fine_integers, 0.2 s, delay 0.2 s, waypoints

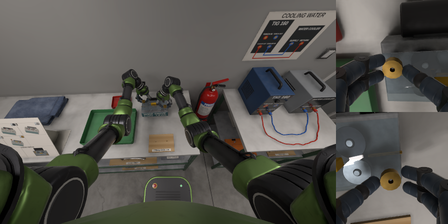R 648 23 962, 1 -10 -99, 6 -99 10, 27, tips 0 -24 145, 12 20 146, -12 21 146. L 697 191 963, 1 10 -99, -12 -99 -10, 22, tips 0 22 144, 12 -17 146, -12 -17 146. Base. Head 0 57. Camera 106 1 1720, 54 0 -84, 0 -100 0
64816,2298,96188,30398,942,72,2742,0,-2405,14516,1151,2006,14622,-1152,2089,14626,69681,19059,96333,-30320,1862,-47,2175,0,2172,14415,1151,-1717,14582,-1151,-1710,14553,0,0,0,7,9963

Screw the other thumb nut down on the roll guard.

64854,2327,96125,26311,15677,717,3054,0,-2293,14496,1152,2256,14622,-1152,2239,14626,69626,19002,96294,-27589,-13229,607,2024,0,1994,14350,1151,-1633,14555,-1152,-1588,14521,-36,45,1,-17,9941
